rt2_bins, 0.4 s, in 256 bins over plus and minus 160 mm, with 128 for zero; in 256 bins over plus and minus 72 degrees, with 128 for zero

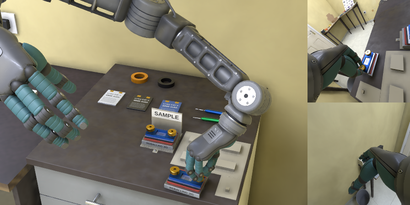R 572 -59 1244, 46 52 -72, 81 -58 10, 96, tips 15 -12 123, 21 106 124, 4 106 125, -13 107 122. L 549 317 855, 0 0 -100, 47 88 0, 10, tips 15 -34 124, 23 -61 126, 6 -57 124, -10 -41 66. Base. Camera 966 -362 1547, -54 65 -53, 77 64 -1

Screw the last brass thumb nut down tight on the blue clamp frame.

0 128 128 128 128 128 128 0 128 128 128 128 128 128 128 128 128 128 128 128 128 128 128 128 128 113 210 128 128 128 129 129 128 129 126 128 128 128 128 128 128 128
